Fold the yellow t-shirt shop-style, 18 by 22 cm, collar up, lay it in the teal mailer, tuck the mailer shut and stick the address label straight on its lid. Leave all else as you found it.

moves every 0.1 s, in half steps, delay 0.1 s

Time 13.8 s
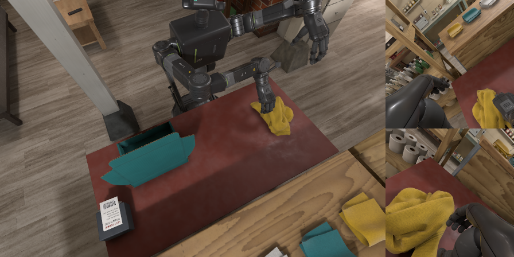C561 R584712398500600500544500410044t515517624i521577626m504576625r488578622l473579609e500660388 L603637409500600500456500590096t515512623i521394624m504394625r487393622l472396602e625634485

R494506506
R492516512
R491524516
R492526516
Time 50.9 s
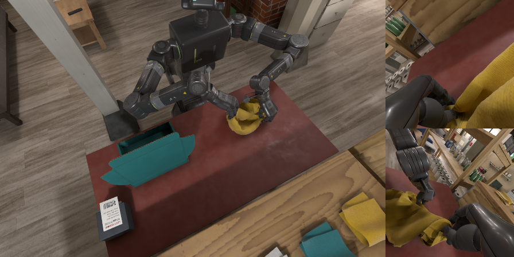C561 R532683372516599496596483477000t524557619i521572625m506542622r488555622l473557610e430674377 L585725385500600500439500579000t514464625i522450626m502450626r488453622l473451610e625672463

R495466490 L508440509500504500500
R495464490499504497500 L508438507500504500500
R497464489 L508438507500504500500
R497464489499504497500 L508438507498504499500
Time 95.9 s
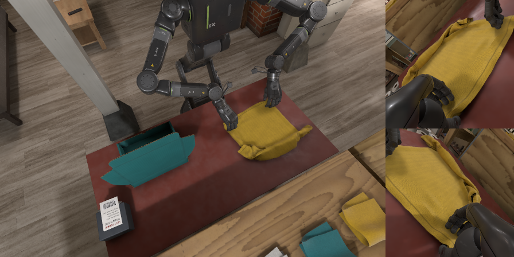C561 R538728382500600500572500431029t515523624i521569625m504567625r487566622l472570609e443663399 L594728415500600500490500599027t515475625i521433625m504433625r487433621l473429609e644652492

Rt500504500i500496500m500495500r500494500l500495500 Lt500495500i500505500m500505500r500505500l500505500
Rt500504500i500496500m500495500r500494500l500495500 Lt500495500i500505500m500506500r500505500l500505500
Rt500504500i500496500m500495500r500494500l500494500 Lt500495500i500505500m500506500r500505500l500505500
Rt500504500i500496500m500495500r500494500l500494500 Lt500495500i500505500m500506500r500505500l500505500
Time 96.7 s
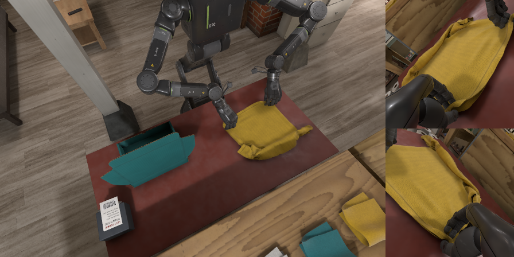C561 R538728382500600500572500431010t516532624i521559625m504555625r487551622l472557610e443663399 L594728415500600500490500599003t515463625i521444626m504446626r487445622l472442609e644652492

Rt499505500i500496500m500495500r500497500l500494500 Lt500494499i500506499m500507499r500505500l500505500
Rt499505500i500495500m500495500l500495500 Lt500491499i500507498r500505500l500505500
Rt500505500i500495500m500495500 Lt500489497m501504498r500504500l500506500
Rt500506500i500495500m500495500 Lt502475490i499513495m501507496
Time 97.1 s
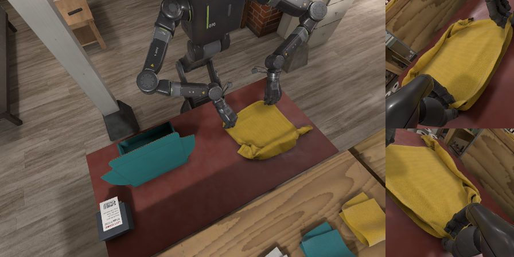C561 R538728382500600500572500431001t515537625i521555626m504551626r487547622l472550610e443663399 L594728415500600500490500599000t515463626i522447626m503449627r487451622l472448609e644652492

Rt500507499i500494499m500499499 Lt504463482i498520492m502511494
R497500503t500503499i500494499 L501498504498500499500t504460479i497522490m501513493
R490492511499500497500t501513496i499494498m500495498 L499490510496500499500
R484484518496500494500t502526490i498488495m501490496 L498484518494500500500
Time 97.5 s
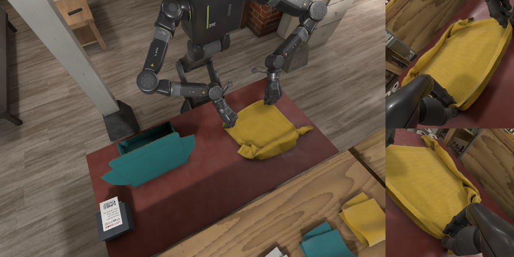C561 R538728383500600500572500431000t515536626i522552626m504551626r487547621l472549610e442663399 L594728415500600500490500599000t516462626i521448626m508449626r487453622l472451609e645652493

R479482525494500494500t504538482i498482491m501487494 L496482526492502499500m496512493
R478484529494500494500t505539480i498480490 L494486530492502499500
R479488531494498494500m500487493 L494490532490502499500
R479492533494498494500 L491494533490500499500
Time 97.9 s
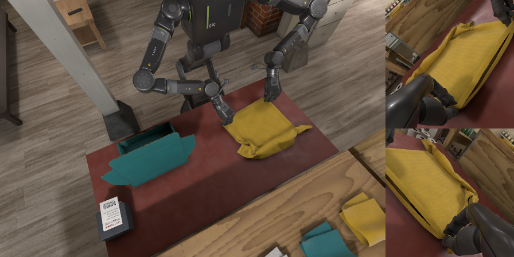C561 R535726386504600497572495431000t516539625i521552626m507550627r487547621l472549610e438663401 L594726419500600496490504599000t516461626i521447626m506450626r487453622l472451609e646652497

R478496535492498493500e469500517 L489496534490502499500
R475498538492498491500e468500519 L488496536490502499500
R475498538494498492500 L488498536490502499500
R474500540494498494500 L488498536490502499500
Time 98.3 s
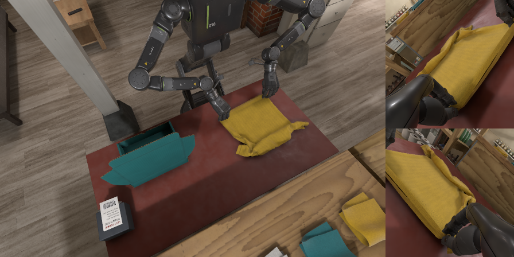C561 R531725393510599491572487432000t516540625i523552626m507551627r487547621l472549610e430664406 L592725426501599488492512599000t516461626i521447626m505450626r487453622l472451609e647655506

R477498537494498494500 L486498535492502499500
R480500536494498494500 L489498534492502499500e501502528
R481500532496498494500 L488500532492502499500
R484500530495498496500 L489500526492502499500
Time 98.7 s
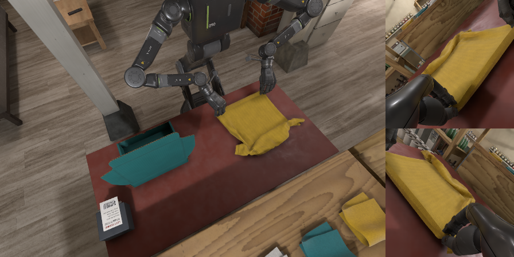C561 R527725400514598487573481434000t516540625i523552626m507550627r487547621l472549610e425665410 L589724432501598482493518598000t516461625i522447626m505450626r487453622l472451609e647656511

L492500518
R496498507 L498500508
hold
hold
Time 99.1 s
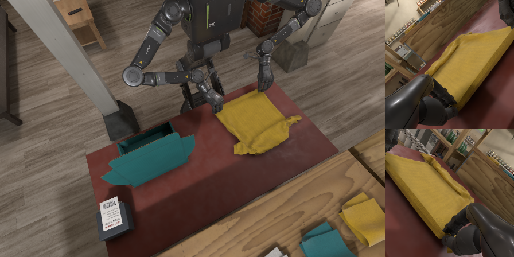C561 R525725404515598486573479435000t516540625i523552626m507550627r487547621l472549610e424665411 L588725435501598479494521598000t516461625i522447626m505450626r487453622l472451609e647657513

hold
hold
hold
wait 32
R505474491501500498500 L505474491
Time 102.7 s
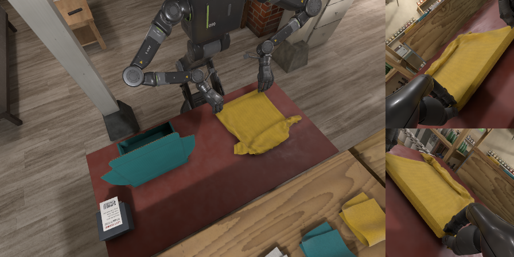C561 R525725403515598486573479435000t516541624i523552626m507551627r487547621l472549610e424665411 L588725435501598479494521598000t516461625i522447626m505450626r487453622l472451609e647657513

R511450480499502497500 L509448480498498499500
R515430473497502497500 L514428471496498499500
R515430473497502497500 L514430471496496499500
R516428471497502497500e507470477 L514430471496498501500e510464489
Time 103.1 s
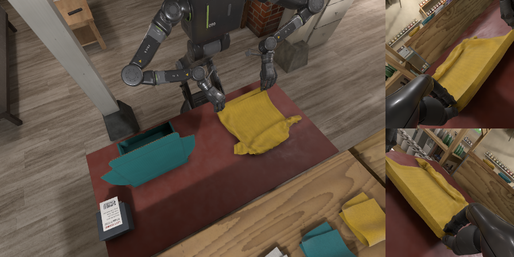C561 R528714399517597484572477434000t516541624i523552626m507551627r487547621l472549610e424661409 L590714431502597477492523597000t516461625i522447626m505450626r487453622l472451609e648652512

R516428470497504497500 L514428469496498501500
R517428468497504497500 L516426465496498501500
R519428466497502497500 L516426463494496498500
R519426462497502497500 L519426462494498498500
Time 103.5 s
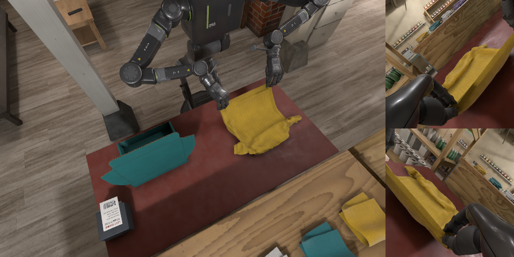C561 R531701393519597482570474433000t516541624i523552626m507551627r487547621l472549610e426656405 L593700424502597474490526596000t516461625i522447626m505450626r487453622l472451609e650645510

R519424460495502496500 L519424460494498498500
R520420458496502494500 L523420457494498500500e504460487
R523420457496500494500 L521420454492498499500e505460485
R524418453496500494500e516462478 L522420452492500499500
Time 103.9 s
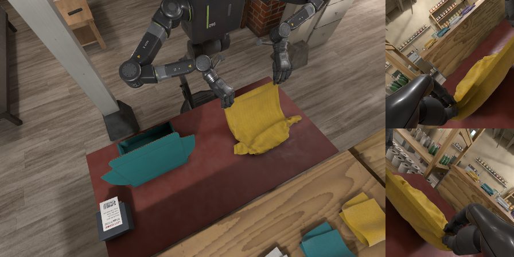C561 R535686385521595479568470433000t516541624i523552626m507551627r487547621l472549610e429651401 L597686416503596471489530595000t516460625i522447627m505450626r487453622l472451609e651638507

R524418451496500494500e522462478 L523418451492500499500
R526414447494502494500 L526416447492498499500t504462480
R526416445494502494500 L528416446492498498500
R528416446493502496500 L529416444492498498500
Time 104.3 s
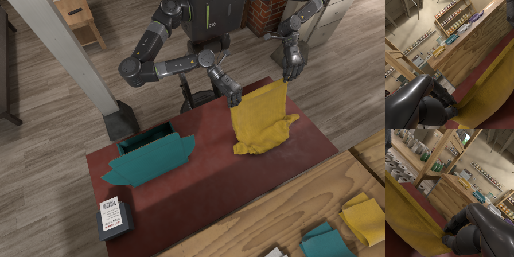C561 R540670375524594476566466434000t516541624i523552626m507551627r487547621l472549610e433644396 L602670405504594466489534593000t516460625i522447627m505450626r487453622l472451609e651632504

R529416444496502494500 L527416444492498499500
R529416442496502494500 L528418442492498499500
R528418442494502494500 L530420440492498499500e493466470
R528420442494502494500 L530420440492498499500
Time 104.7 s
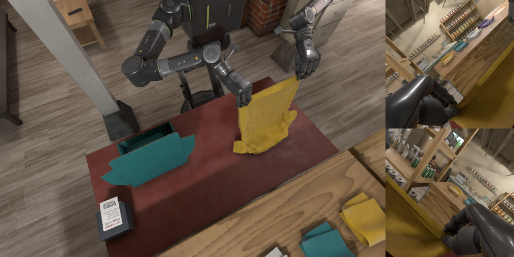C561 R546655363527592473565462434000t516541624i523552626m507551627r487547621l472549610e440639393 L607655394505592462488539591000t516460625i522446627m505450626r487453622l472451609e650626498

R528422442494502494500 L530422440492498499500
R528428442494502494500e537468485 L528426442492498498500
R528428442492502493500 L529428442490498497500
R528430440492502493500 L529432442490498497500
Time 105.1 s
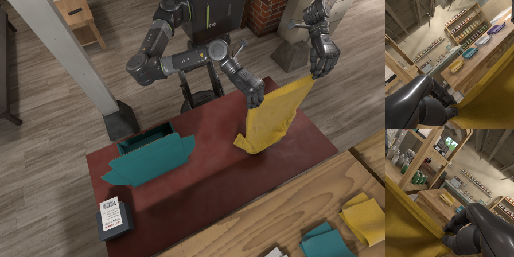C561 R551643353530590469563457435000t516541624i523552626m507551627r487547621l472549610e445635390 L612643383506591458487542590000t516460625i522446627m505450626r487453622l472451609e648622493

R528434442494502494500 L529434442490498499500
R528438442494502494500 L528438442490498499500e481476460
R528438442494502494500 L530438440490498499500e480474460
R527444444492504493500 L529442442490498497500
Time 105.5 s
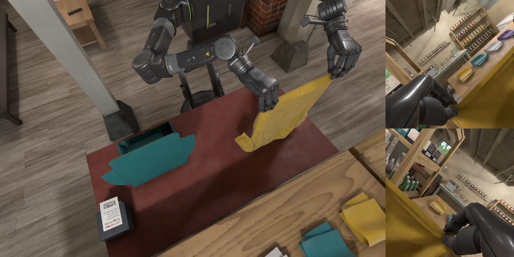C561 R558629340533588465560452436000t516541624i523552626m507551627r487547621l472549610e455628387 L619629370507588452486548586000t516460625i522446627m505450626r487453622l472451609e644616484

R527446444 L529446444492496498500
R526448445493504496500 L526448445492496499500
R526448445494502494500 L526450445492498499500
R526452447494502494500 L526452447492498499500
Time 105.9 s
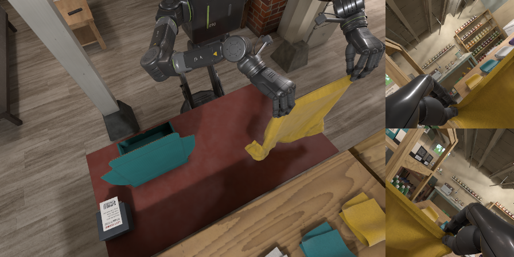C561 R562620330535586462557448436000t516541624i523552626m507551627r487547621l472549610e462625386 L624620360508586449485552584000t516460625i522446627m505450626r487453622l472451609e641614478

R526452447494502494500 L526452447492498498500
R526454447493502496500 L526454447492496498500
R523458451493502496500 L524458451492496498500
R514472469495502496500 L516472470
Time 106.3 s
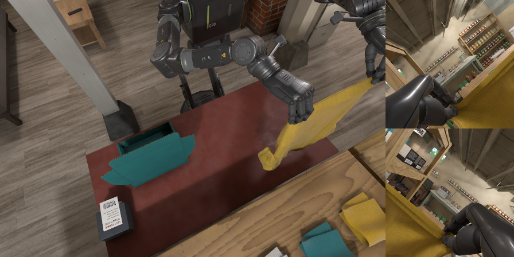C561 R568611318537583458555444438000t516541624i523552626m507551627r487547621l472549610e474619387 L629611348510583445484556581000t516460625i522446627m505450626r487453622l472451609e633610468

L506486489496500499500
R499496502 L499494502
hold
hold
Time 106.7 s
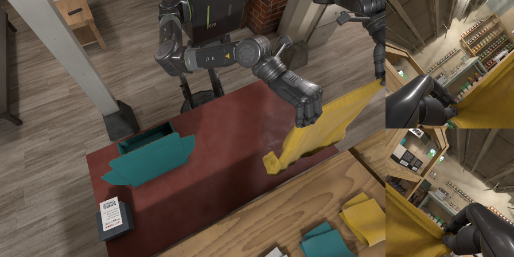C561 R569609316538582457554443438000t516541624i523552626m507551627r487547621l472549610e476619387 L630609346510582444485557581000t516460625i522446627m505450626r487453622l472451609e632610467

hold
hold
hold
hold
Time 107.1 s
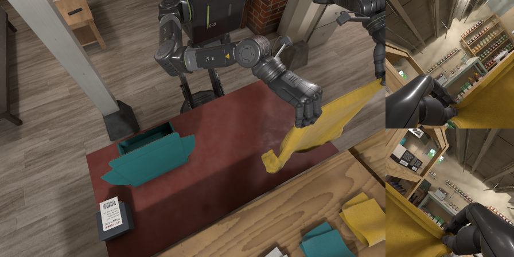C561 R569610316538582457554443438000t516541624i523552626m507551627r487547621l472549610e476619387 L630610346510582444485557581000t516460625i522446627m505450626r487453622l472451609e632610466

L499498504
hold
hold
hold
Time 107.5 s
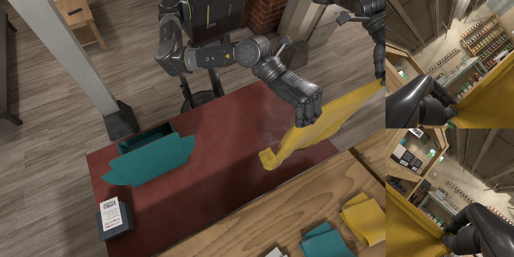C561 R569610316538582457554443438000t516541624i523552626m507551627r487547621l472549610e476619387 L630610346510582444485557581000t516460625i522446627m505450626r487453622l472451609e632610467

hold
hold
hold
hold
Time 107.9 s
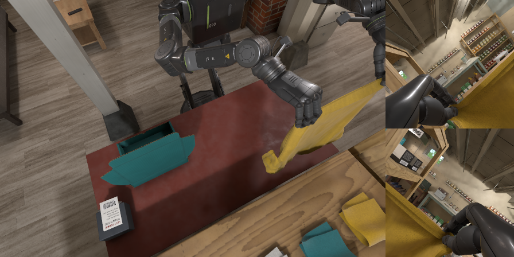C561 R569610316538582457554443438000t516541624i523552626m507551627r487547621l472549610e476619387 L630610346510582444485557581000t516460625i522446627m505450626r487453622l472451609e632610467

hold
hold
hold
hold
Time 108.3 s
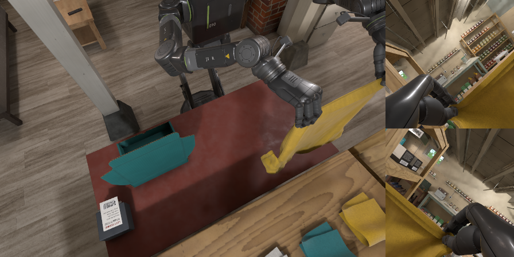C561 R569610316538582457554443438000t516541624i523552626m507551627r487547621l472549610e476619387 L630610346510582444485557581000t516460625i522446627m505450626r487453622l472451609e632610467

hold
hold
hold
hold
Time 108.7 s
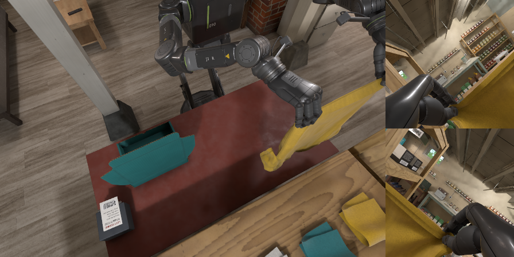C561 R569610316538582457554443438000t516541624i523552626m507551627r487547621l472549610e476619387 L630610346510582444485557581000t516460625i522446627m505450626r487453622l472451609e632610467

hold
hold
hold
hold
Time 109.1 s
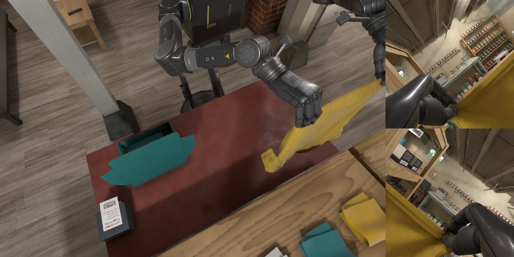C561 R569610316538582457554443438000t516541624i523552626m507551627r487547621l472549610e476619387 L630610346510582444485557581000t516460625i522446627m505450626r487453622l472451609e632610467

hold
hold
hold
hold
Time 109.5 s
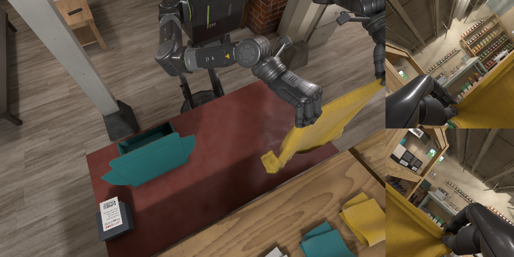C561 R569610316538582457554443438000t516541624i523552626m507551627r487547621l472549610e476619387 L630610346510582444485557581000t516460625i522446627m505450626r487453622l472451609e632610467

hold
hold
hold
hold
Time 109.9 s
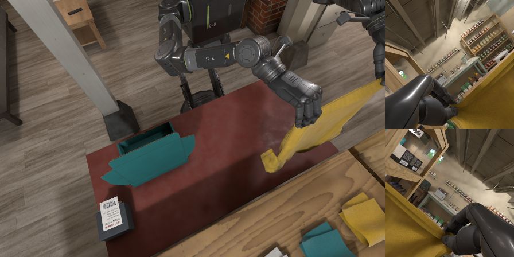C561 R569610316538582457554443438000t516541624i523552626m507551627r487547621l472549610e476619387 L630610346510582444485557581000t516460625i522446627m505450626r487453622l472451609e632610467

hold
hold
hold
hold
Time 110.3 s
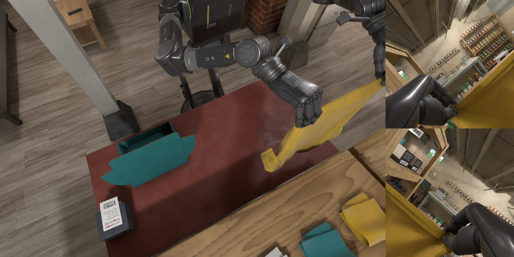C561 R569610316538582457554443438000t516541624i523552626m507551627r487547621l472549610e476619387 L630610346510582444485557581000t516460625i522446627m505450626r487453622l472451609e632610467

hold
hold
hold
hold
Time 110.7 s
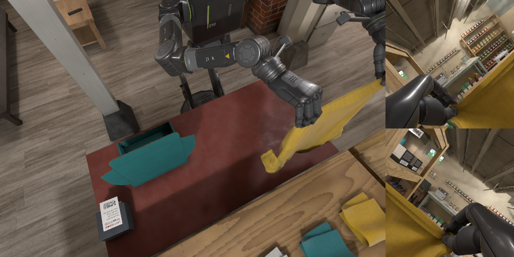C561 R569610316538582457554443438000t516541624i523552626m507551627r487547621l472549610e476619387 L630610346510582444485557581000t516460625i522446627m505450626r487453622l472451609e632610467

hold
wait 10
R501520496502500501500e502504501 L501520498502500501500e497504495
R502544492503500503500e503514499 L502544492e499512491
R503562490e501526498 L505562491504500501500
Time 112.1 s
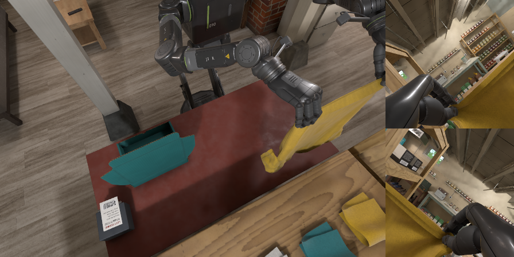C561 R569612315537582457554443438000t516541624i523552626m507551627r487547621l472549610e476620387 L631612345510583444485557581000t516460625i522446627m505450626r487453622l472451609e632611466

R503560497503500503500e496526499 L501562496504500501500
R498558506503498503500e488528498 L498560508506500502500
R492558516503498503500 L492558516504502499500
R484556529503498503500 L488556530504502499500
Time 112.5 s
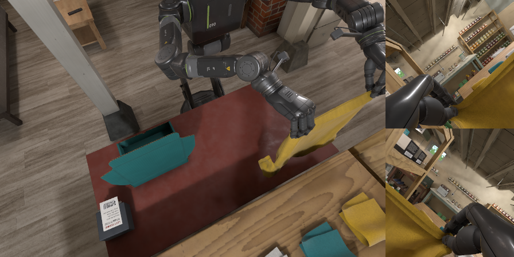C561 R570624315536584459556446437000t516541624i523552626m507551627r487547621l472549610e474625386 L631624345509584447484554583000t516460625i522446627m505450626r487453622l472451609e634616467

R482556536503498503500 L482554536504504499500
R478556541503496503500 L480556542
R479556544 L479556544504502501500
R477554545504498501500 L476556547504502501500
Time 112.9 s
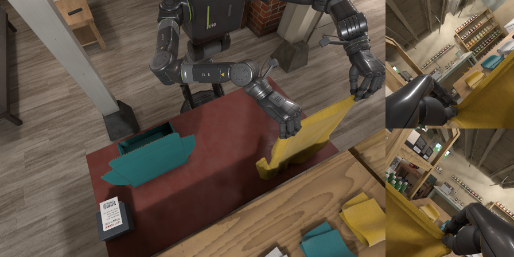C561 R566635321535586462558448437000t516541624i523552626m507551627r487547621l472549610e466632386 L628635351509585449486552584000t516460625i522446627m505450626r487453622l472451609e639621473

R476554549503498503500 L476554549504504501500
R474552553503496503500 L474552553504504501500e520520534
R474552555503496503500 L474552555506502502500
R471554556503498503500 L473552556506502502500
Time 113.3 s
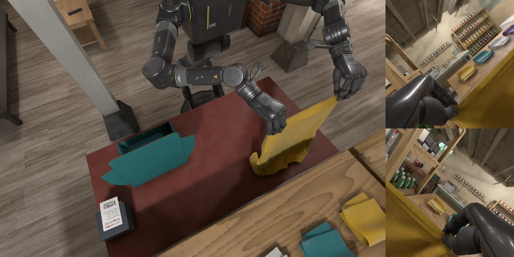C561 R562646330534587463560450437000t516541624i523552626m507551627r487547621l472549610e457638388 L623646360507587451487550586000t516460625i522446627m505450626r487453622l472451609e643626481

R471558556503498503500 L473558556
R473558556505498504500 L473558556504502499500
R473558556e460522514 L471558558504502499500
R472558558505498504500 L472558558506502500500
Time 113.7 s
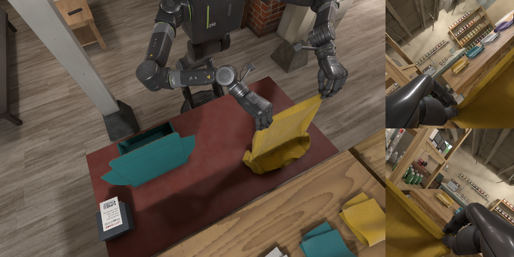C561 R557657341533588466561453437000t516541624i523552626m507551627r487547621l472549610e450644390 L618657371507588453488547587000t516460625i522446627m505450626r487453622l472451609e646632488

R471560558503498503500 L472558558506502502500
R470560560503498503500 L470560560506502502500
R469562562503498503500 L469560562506502502500e508524534
R469560562505498504500 L469562562506502500500e508520534
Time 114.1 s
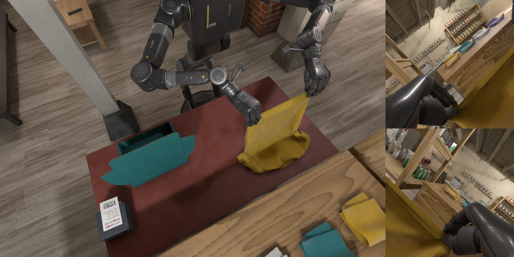C561 R551669352531589468563455436000t516541624i523552626m507551627r487547621l472549610e442649394 L613669382505590456488544589000t516460625i522446627m505450626r487453622l472451609e648638494

R470560560505498504500 L472560560506502500500
R472560560504498506500 L472560560506502500500
R470560560504498506500 L470558560506502502500
R472558560 L470560560506502500500
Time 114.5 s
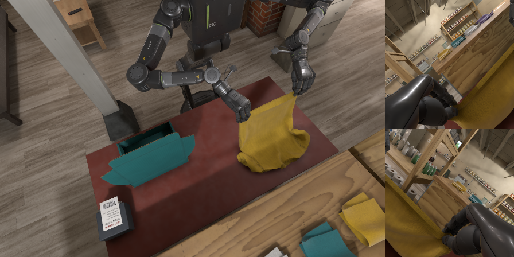C561 R546681363529591471565459436000t516541624i523552626m507551627r487547621l472549610e436654398 L607681394505591459489541591000t516460625i522446627m505450626r487453622l472451609e649642501

R470558560503498503500 L470560560
R472556558503498503500e474518521 L472558558506502500500
R471554558504498506500 L472556558
R473554556 L473552556506502502500e498518525
